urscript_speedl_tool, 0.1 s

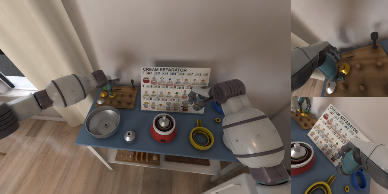R 237 624 460, 0 100 0, -24 1 97, 26, tips 21 35 153, 34 82 154, 9 81 154. L -300 737 704, -1 100 2, 26 2 -97, 60, tips 22 -18 153, 34 -98 155, 9 -98 155. Base. Camera 810, -4 76 65, 100 6 0

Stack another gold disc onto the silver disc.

speedl(in_tool([0.000, 0.000, 0.000, 0.00, 0.00, 0.00]), a=5) # right
rq_move(198) # right
set_thumb([0.000, 0.000, 0.000]) # right
set_index([0.000, 0.000, 0.000]) # right
set_middle([0.000, 0.000, 0.000]) # right
speedl(in_tool([0.012, 0.005, 0.062, 0.00, 0.00, 0.00]), a=5) # left
rq_move(126) # left
set_thumb([0.000, 0.000, 0.000]) # left
set_index([0.000, 0.000, 0.000]) # left
set_middle([0.000, 0.000, 0.000]) # left
set_base([0.000, 0.000, 0.00])
